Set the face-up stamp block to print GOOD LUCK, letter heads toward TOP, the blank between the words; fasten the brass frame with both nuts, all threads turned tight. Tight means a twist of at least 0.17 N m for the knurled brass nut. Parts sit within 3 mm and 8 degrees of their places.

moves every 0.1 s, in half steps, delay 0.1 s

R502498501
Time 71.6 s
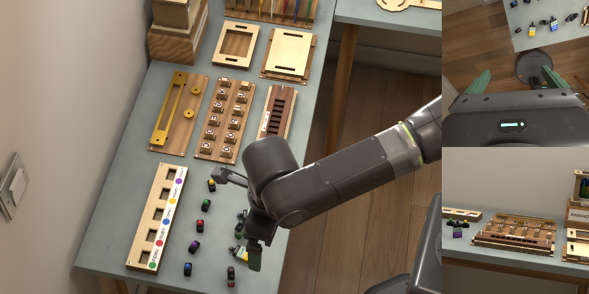C554 R505791407500600500535500594110e588693418

B504497500
B513491500
B521486500
B520487500
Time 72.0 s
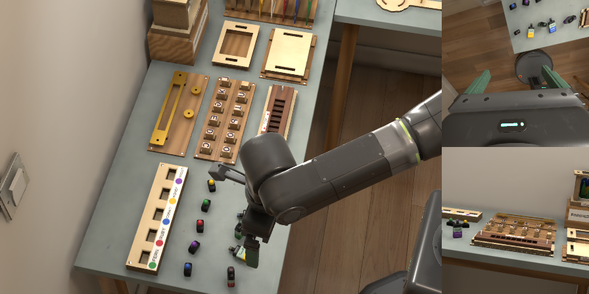C554 R503790410500600500535500594110e586693421

B510493500
hold
hold
hold
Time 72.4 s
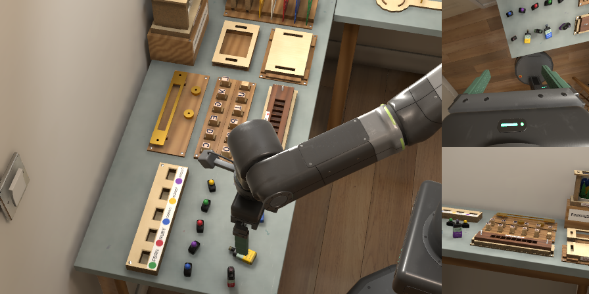C554 R500790415500600500535500594110e583693426

hold
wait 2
R502500501
hold
hold
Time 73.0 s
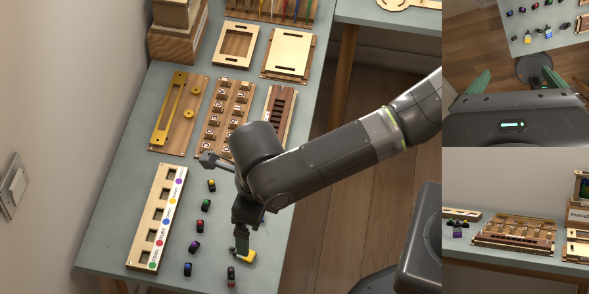C554 R500791415500600500535500594110e583693426

R499502519500504500460
R496508540500508500460
R491514563500514500460
R487518581500520500500
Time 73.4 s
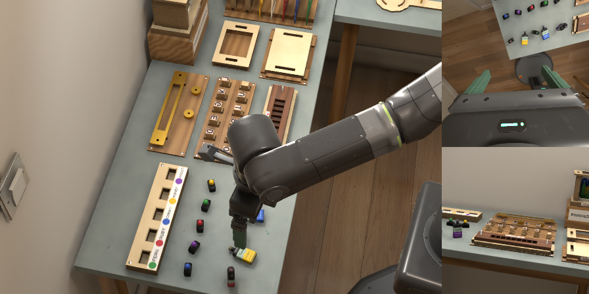C554 R499792420500600500539500592110e582693426

R486520594500526500460
R487520599500530500460
R485520598502532501460
R485522598502534501500
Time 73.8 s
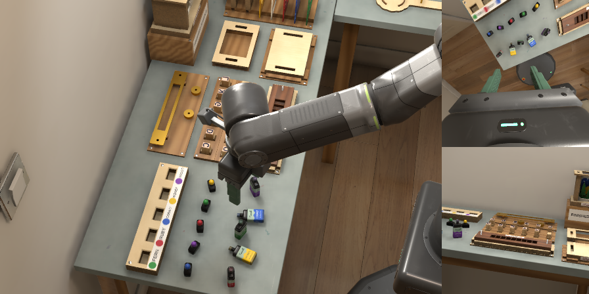C554 R495796440501600499557500582051e577694431

R485522598502538501500
R487522599502540501500
R487520599502540501500
R487520599500542500500
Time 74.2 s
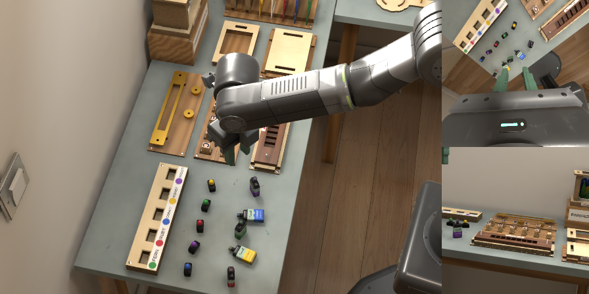C554 R492801459500600500575500566030e570697438

R485520596500542500500
R485520596502542501500
R485522598502542501500
R487522597502540501500
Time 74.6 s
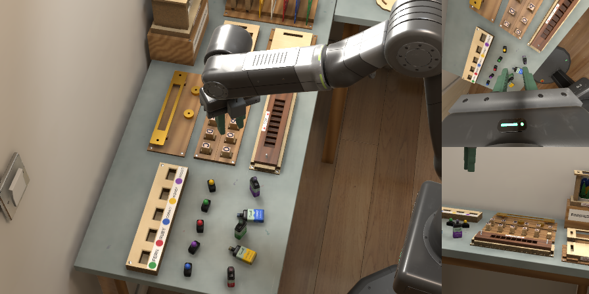C554 R488806483500600500594500535030e561701446

R486526594502538501500
R487532592502538501500
R486540590500536500500
R488548586499534502500
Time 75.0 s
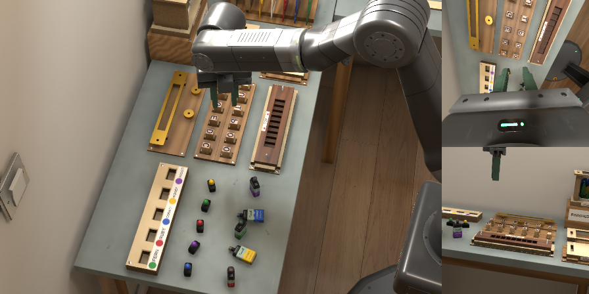C554 R485813504501600500600499507030e553708457

R488558580501530503500
R489566571502528501500
R491572563502522501500
R492574555502516501500
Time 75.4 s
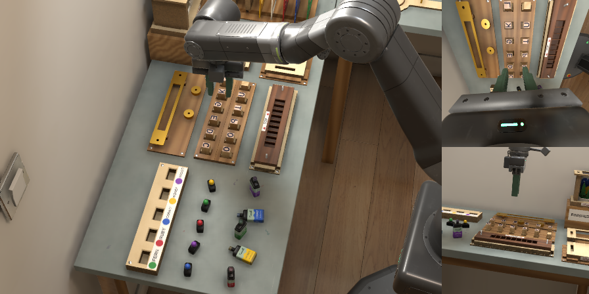C554 R482826521500600499599500484030e544718469

R495568543502510501500
R496560531
R499544519
R499528513
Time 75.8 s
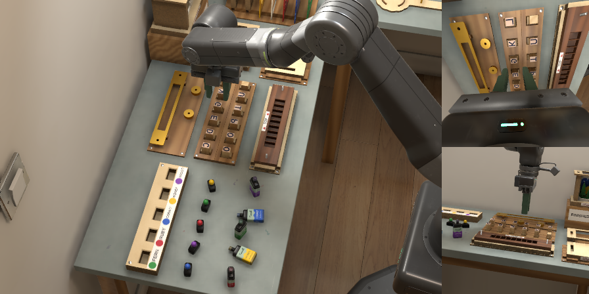C554 R480841530500600500598500478030e537729477

R500512506
hold
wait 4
R502498496
R502496496
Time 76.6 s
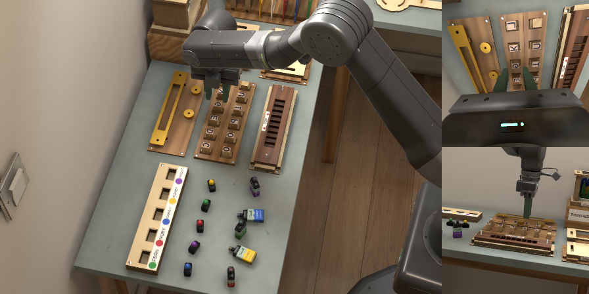C554 R480844531500600500598500478030e536732479

hold
R503498499
hold
R503500499
R501512498
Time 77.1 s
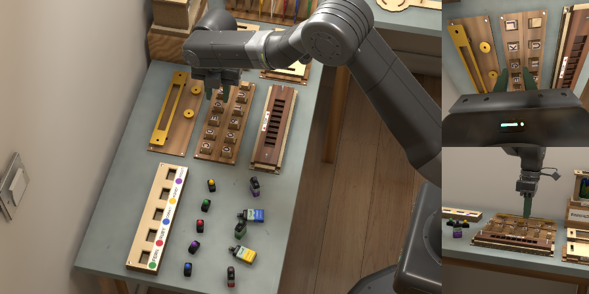C554 R480844531500600500598500478030e536731479

R501526498
R501534498
R501536498
R501530498
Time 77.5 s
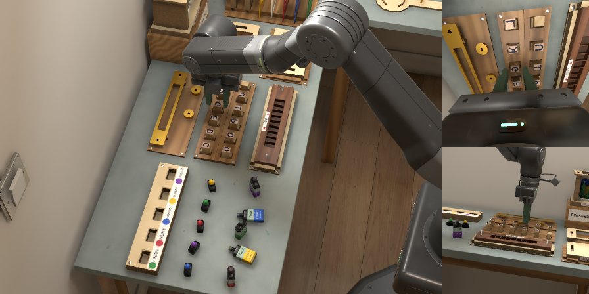C554 R480850531500600500598500478030e534734480

R503522499
R503512499
hold
hold
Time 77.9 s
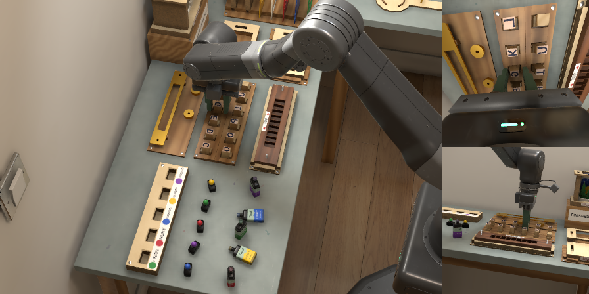C554 R480854531500600500598500478030e533737481

R501496498500500500470
hold
hold
hold
R501496498
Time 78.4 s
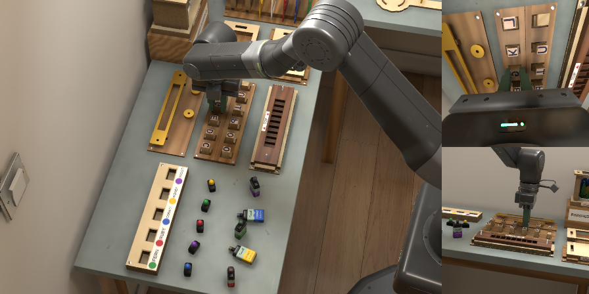C554 R480854531500600500598500478017e533737481

R501480498
R504460500
R520442500
R539440499
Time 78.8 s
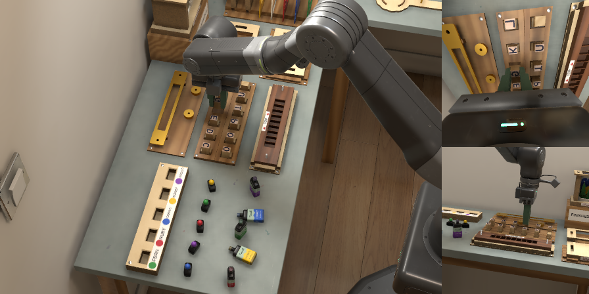C554 R480850531500600500598500479017e534734480

R567460500
R591486501499498497500
R599500503
R594502503
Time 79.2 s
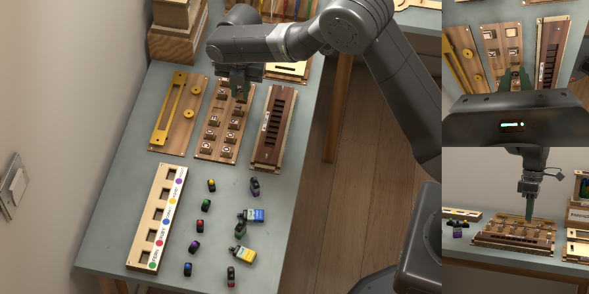C554 R496842531500600500598500479017e543724479

R584502503
R570504504
R552514505
R538520507
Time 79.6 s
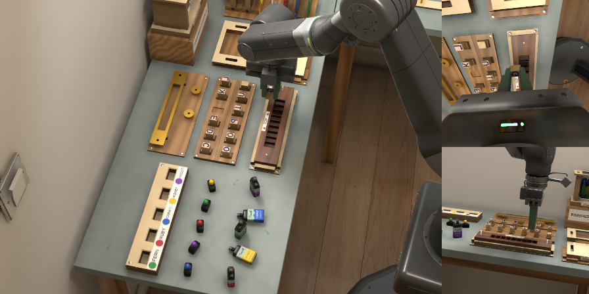C554 R513843532500600500598500479017e552718480

R524522506
R516516504
hold
R503500499
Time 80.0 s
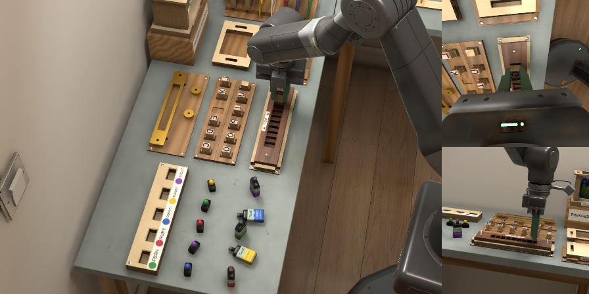C554 R518847534501600499598499479017e552719483

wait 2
R501500498
R501502498
R501504498
R501508498
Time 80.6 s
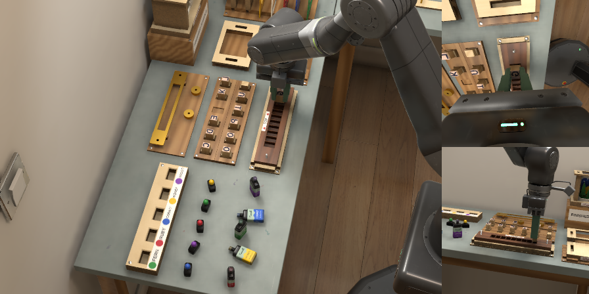C554 R518847534501600500598499479017e552719483

R501510498
R501510498
R501510498
R501514498
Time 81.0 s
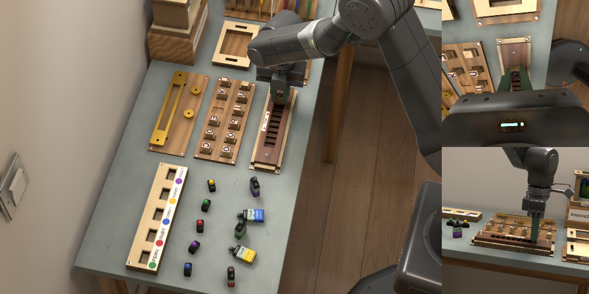C554 R518849534501600500598499479017e552720484

R501510498
hold
hold
R501498498
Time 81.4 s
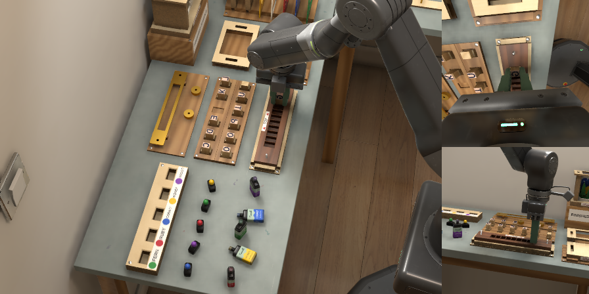C554 R518851534501600500598499479017e551721485

hold
hold
hold
R501498498500500500513
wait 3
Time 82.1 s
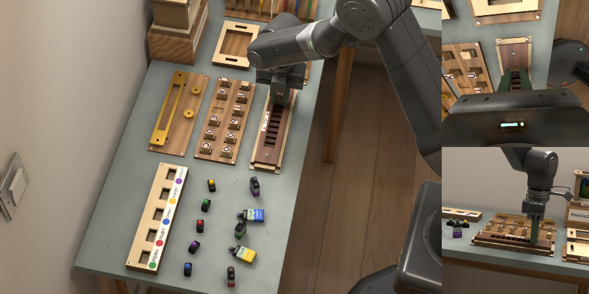C554 R518851534501600499598499479017e551721485

hold
hold
R501494498
R503478499
R497466492
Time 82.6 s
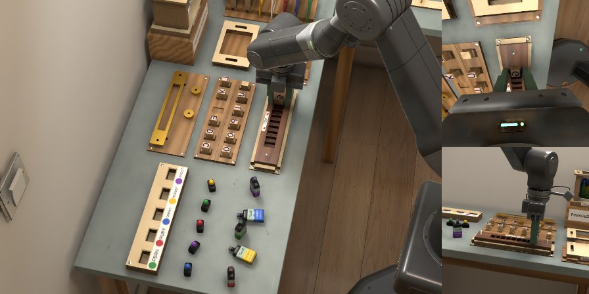C554 R518851534501600499598499479030e551721485

R474466474501502503500
R450474455
R434488440
R429500433
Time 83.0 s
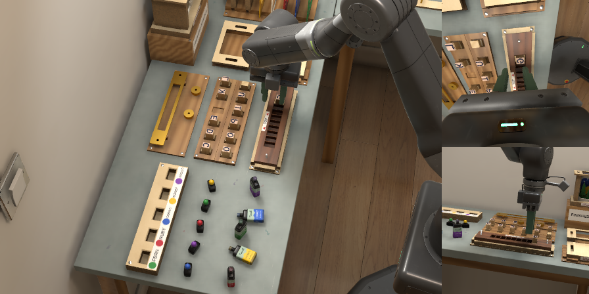C554 R512844529500600500598500478030e551718479

R427504432
R431504436
R440508446
R453510456
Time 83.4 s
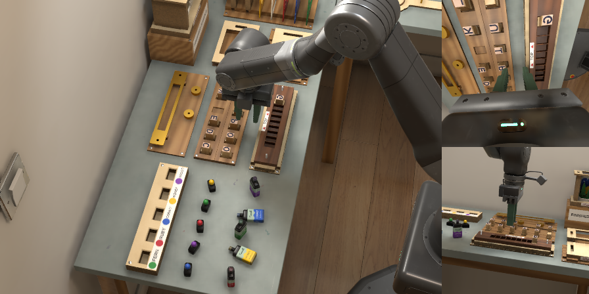C554 R496845515500600500598500478030e543720471

R468508469
R478508480
R491516490
R499526497
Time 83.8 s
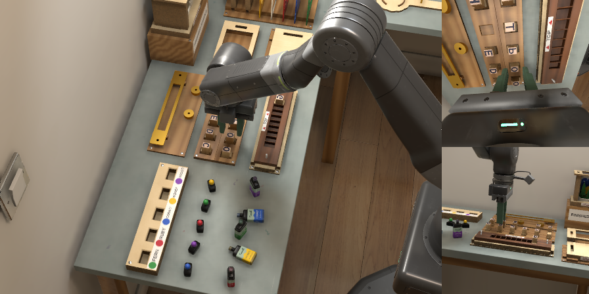C554 R488847508500600500598500478030e539722467

R503528499
R503522499
R501514498
hold
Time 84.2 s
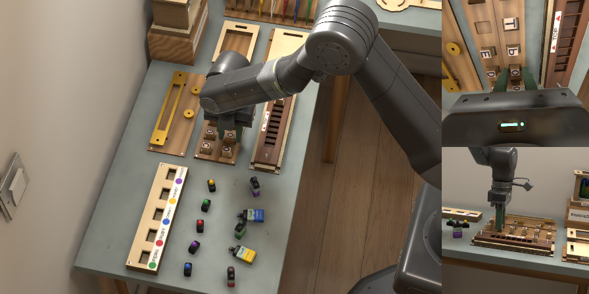C554 R488852508500600500598500478030e536725468

hold
R502498501
hold
hold
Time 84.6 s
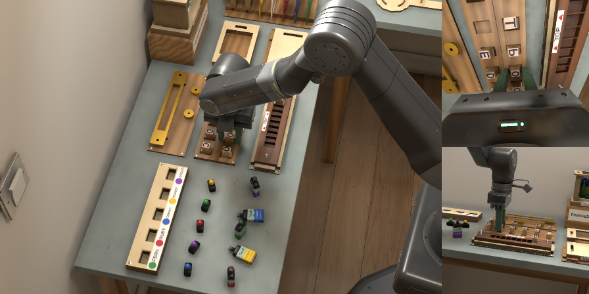C554 R488854508500600500598500478030e536726468

R501500498500500500470
hold
hold
hold
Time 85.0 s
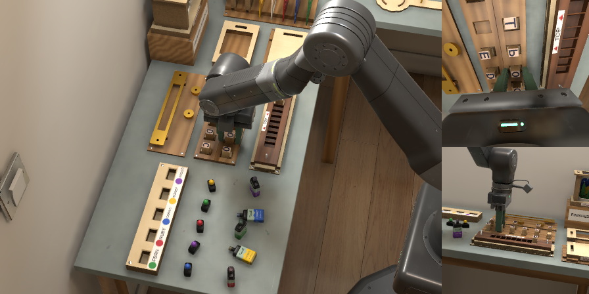C554 R488854508500600500598500478029e535726468

hold
R503498499
R503492499
R503476499
R506458502
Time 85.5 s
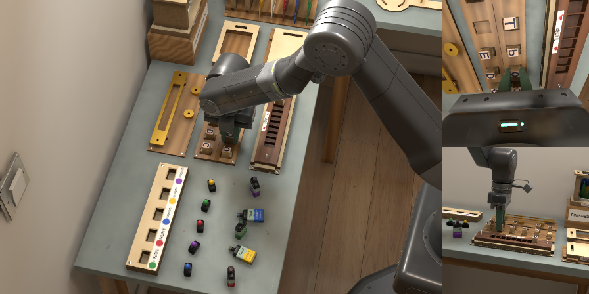C554 R488853508500600500598500478017e536726468

R517442511
R534442523
R556466541
R572490555
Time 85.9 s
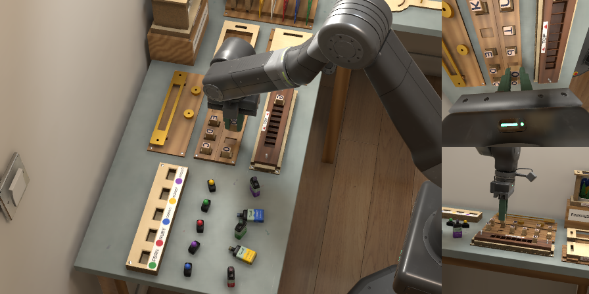C554 R491843510500600500598500479017e542719468

R575500558
R571502554
R563504546
R552506537
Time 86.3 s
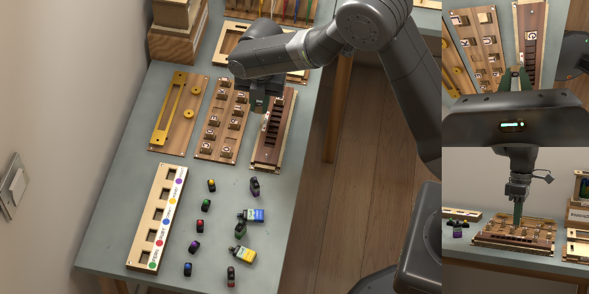C554 R507842522500600499598500478017e550716475

R541516526
R530522517
R518520508
R512514503
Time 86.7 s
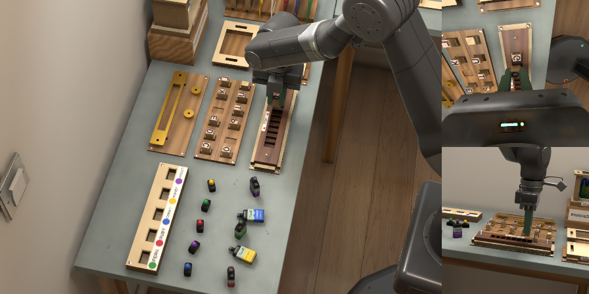C554 R516845529500600500598500479017e552717480

R506506500
hold
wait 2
R501500498
R500502500500498500500
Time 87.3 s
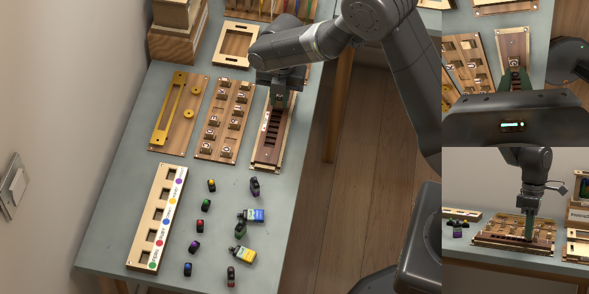C554 R517847530500600500598500478017e552718481

R500506500
R501506498
R501508498
R501508498
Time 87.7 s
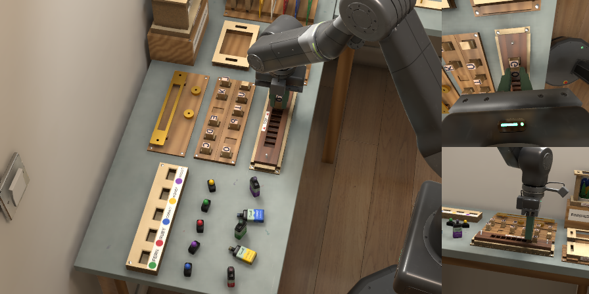C554 R517849530500600500598500479017e552719482

R501510498
R501510498
hold
R501500498
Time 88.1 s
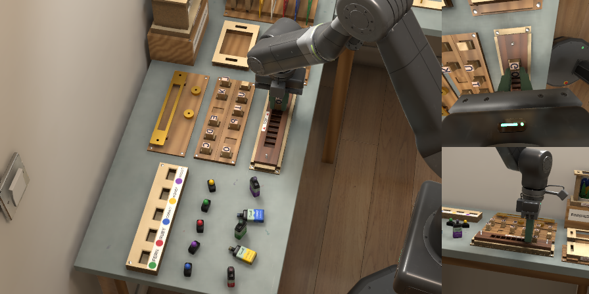C554 R517851530500600500598500479017e550720482

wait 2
R501498498502500501513
hold
R501498498500500500500
hold
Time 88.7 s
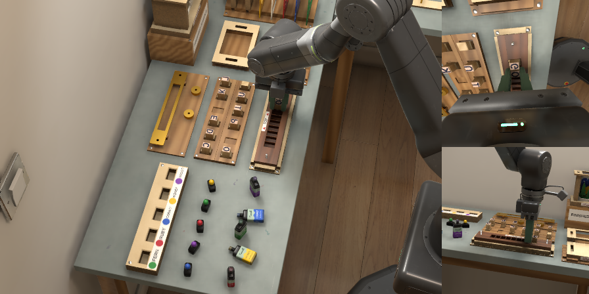C554 R517851530500600500598500479017e550720482

hold
hold
hold
R503488497
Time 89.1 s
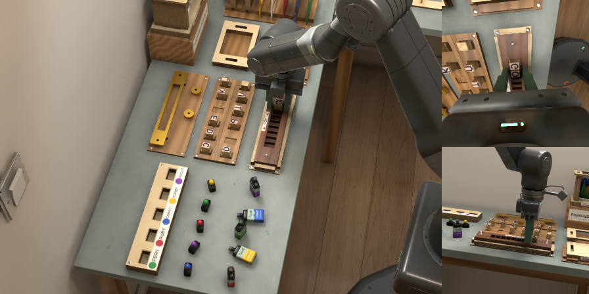C554 R517851530500600500598500479030e550720482

R502472496
R489462485
R472464469
R456478451
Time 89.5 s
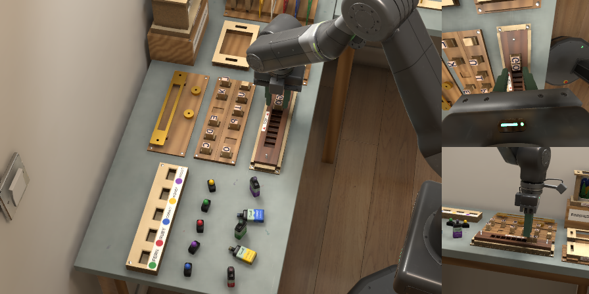C554 R515845528500600500598500479030e552717480

R443492439
R437500432
R436502430500502500500
R437502432
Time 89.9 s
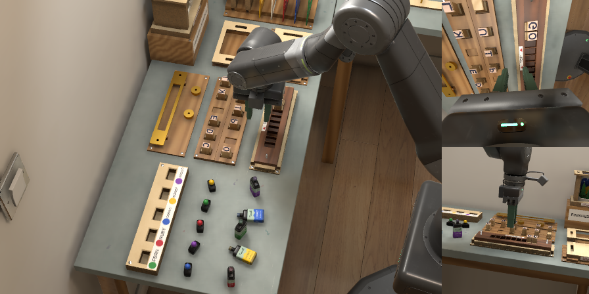C554 R503844515500600500598500479030e548717472

R439506435
R448508443
R457508453
R469506465
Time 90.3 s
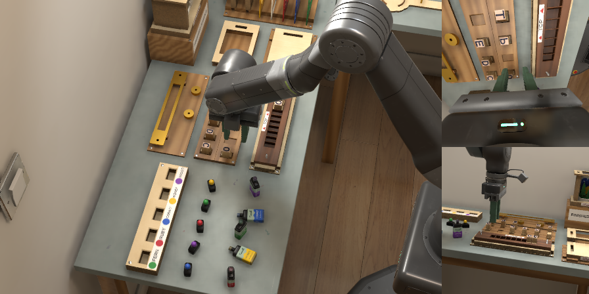C554 R490846502500600501598500478030e541719464

R479506474
R488512486
R496522494
R500526500
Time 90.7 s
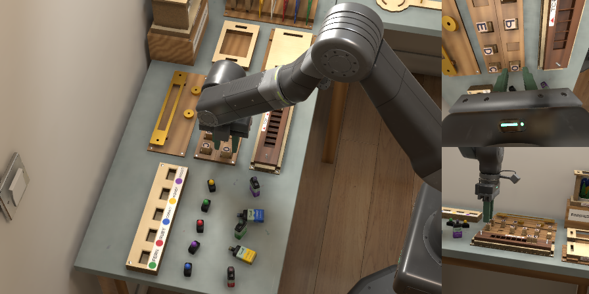C554 R486848497500600500598500478030e537721461

R502526501
R503520499
R503510499
hold
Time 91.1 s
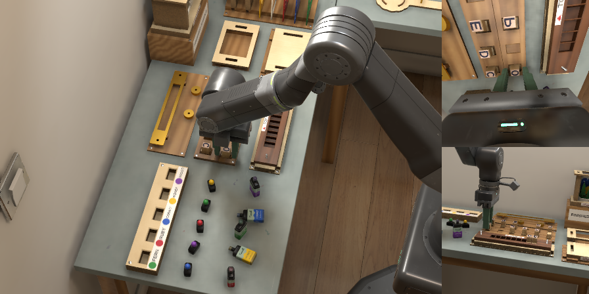C554 R486853497500600500598500478030e535724462

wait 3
R502498501500500500470
hold
hold
R501500498
